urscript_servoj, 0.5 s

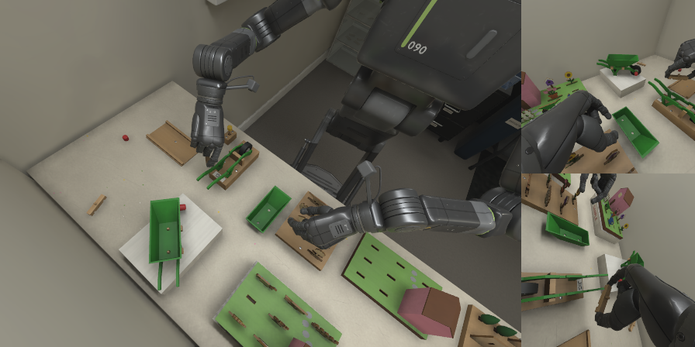R joints -13 40 14 117 53 -68 -38, 371 -368 908, 17 -19 -97, 76 66 0, 36, tips 15 12 124, 15 82 125, 6 45 62, -10 42 56, -22 41 51. L joints 35 21 -58 101 42 -52 47, 405 -80 910, -23 -51 -83, -91 41 0, 13, tips 15 -27 124, 16 -67 126, 6 -43 75, -10 -40 66, -21 -39 60. Torso joints 394. Base. Camera 649 -136 1457, -47 -13 -87, -48 87 13
servoj([-0.2197, 0.6962, 0.2370, 2.0489, 0.9259, -1.1870, -0.6696]) # right
rq_move(158) # right
set_thumb([0.015, 0.012, 0.124]) # right
set_index([0.015, 0.082, 0.125]) # right
set_middle([0.006, 0.045, 0.062]) # right
set_ring([-0.010, 0.042, 0.056]) # right
set_little([-0.022, 0.041, 0.051]) # right
servoj([0.6022, 0.3702, -1.0182, 1.7551, 0.7247, -0.9100, 0.8137]) # left
rq_move(219) # left
set_thumb([0.015, -0.027, 0.124]) # left
set_index([0.016, -0.067, 0.126]) # left
set_middle([0.006, -0.043, 0.075]) # left
set_ring([-0.010, -0.040, 0.066]) # left
set_little([-0.021, -0.039, 0.060]) # left
set_torso([0.394])
set_base([0.000, 0.000, 0.0000])

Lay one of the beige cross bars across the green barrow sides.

servoj([-0.2969, 0.7893, 0.2355, 2.0487, 1.2363, -1.2023, -1.0546]) # right
rq_move(199) # right
set_thumb([0.016, 0.024, 0.124]) # right
set_index([0.016, 0.071, 0.124]) # right
set_ring([-0.011, 0.042, 0.056]) # right
set_little([-0.021, 0.041, 0.052]) # right
servoj([0.6016, 0.3706, -1.0183, 1.7533, 0.7252, -0.9080, 0.8122]) # left
set_thumb([0.015, -0.026, 0.124]) # left
set_ring([-0.010, -0.040, 0.065]) # left
set_base([0.000, 0.000, -0.0001])
